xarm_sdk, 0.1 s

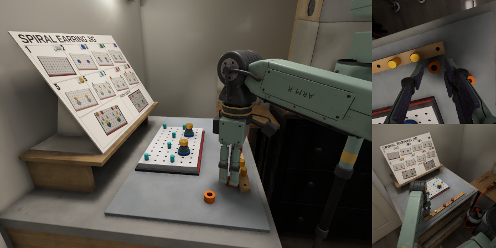R 555 160 48, 0 0 -100, 28 96 0, 39. Base. Camera 601 588 345, 14 -91 -38, -99 -14 -1
arm.set_servo_cartesian([555.1, 159.9, 47.9, 179.8, -0.2, 163.9])
arm.set_gripper_position(275)
base.move(0.0, 0.0, 0.0)

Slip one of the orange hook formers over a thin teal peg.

arm.set_servo_cartesian([555.1, 159.9, 32.9, 179.8, -0.2, 163.9])
base.move(-0.1, 0.2, 0.0)
